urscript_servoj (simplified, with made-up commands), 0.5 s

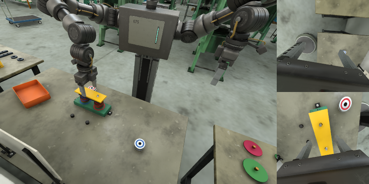R joints 109 22 -116 102 -69 14 85, 523 -179 137, -1 0 -100, -99 11 1, 76. L joints 152 45 -138 112 -77 37 -142, 440 389 338, 0 0 -100, 96 -28 0, 110. Torso joints 706. Base. Camera 984 183 612, -74 -16 -65, -28 95 10
right: servoj([1.9035, 0.3849, -2.0222, 1.7836, -1.1973, 0.2400, 1.4841])
right: rq_move(78)
left: servoj([2.6546, 0.7771, -2.4161, 1.9614, -1.3389, 0.6519, -2.4819])
left: rq_move(0)
set_torso([0.706])
set_base([0.000, 0.000, 0.0000])

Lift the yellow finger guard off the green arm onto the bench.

right: servoj([1.8673, 0.3786, -2.0526, 1.7898, -1.1580, 0.1968, 1.4954])
left: servoj([2.6563, 0.7769, -2.4165, 1.9599, -1.3405, 0.6538, -2.4842])
set_torso([0.705])
set_base([0.000, 0.000, -0.0002])
